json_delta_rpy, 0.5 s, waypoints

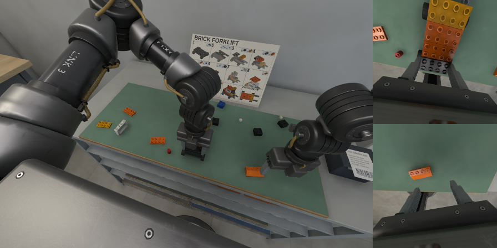R 390 -190 100, 0 0 -100, 28 -96 0, 70. L 394 91 77, 0 0 -100, 3 -100 0, 62. Base. Head 19 52. Camera 120 25 584, 59 20 -78, 33 -94 0

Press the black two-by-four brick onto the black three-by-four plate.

{"right": {"position": {"x": 0.6, "y": 0.0, "z": -0.3}}, "left": {"position": {"x": -1.0, "y": 0.6, "z": -14.1}, "rotation": {"roll": -0.2, "pitch": 0.6, "yaw": 0.0}, "grip": 0.48}, "base": {"forward": 0.1, "left": 0.0, "turn_left": 0.0}}
